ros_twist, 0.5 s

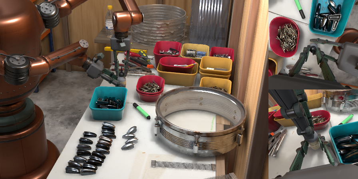R 411 474 55, 47 69 -56, 83 -56 0, 40. L 414 477 121, 0 0 -100, -68 -73 0, 27. Camera 1869 -443 941, -73 50 -47, 56 83 0

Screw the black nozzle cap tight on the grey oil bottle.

right_twist: {linear: {x: 0.000, y: 0.000, z: 0.000}, angular: {x: 0.00, y: 0.00, z: 0.00}}
right_gripper: {position: 0.031}
left_twist: {linear: {x: -0.001, y: 0.000, z: -0.001}, angular: {x: 0.01, y: 0.00, z: -1.99}}
left_gripper: {position: 0.000}
